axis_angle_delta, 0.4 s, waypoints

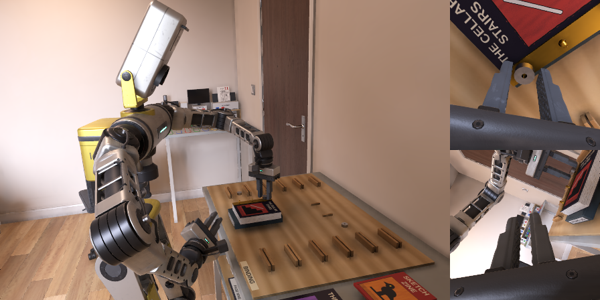R 270 -113 148, 32 93 19, 57 -3 -82, 13. L 429 183 88, 0 0 -100, -81 59 0, 29. Base. Camera 372 -983 604, -7 96 -27, 100 6 -5

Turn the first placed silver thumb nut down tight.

right position: 0.0 0.0 0.0
left position: 0.0 0.0 0.0; rotation: 0.00 0.00 -1.00 47.4; gripper: 1.6
base: 0.0 0.0 0.0
